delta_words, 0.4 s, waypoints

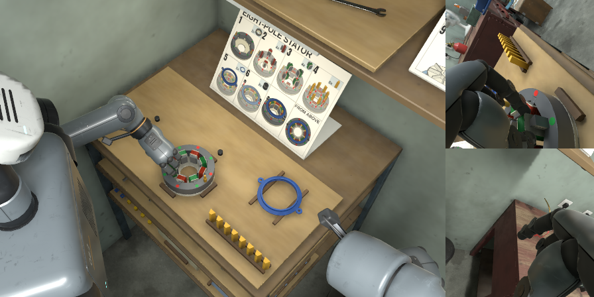R 252 705 240, 0 100 0, 95 0 31, 71, tips 17 -13 122, 29 105 124, 6 44 75, -13 40 67. L -152 1115 721, 32 94 14, -64 11 76, 10, tips 17 -27 123, 25 -61 125, 6 -45 64, -14 -43 56. Base. Camera 1200, 0 82 57, 100 1 0

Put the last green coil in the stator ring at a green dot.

R right 0t500500500i500500500m500500500r500500500 L down 7 close 10t503481495i499519493m500500500r500500500 B500500500
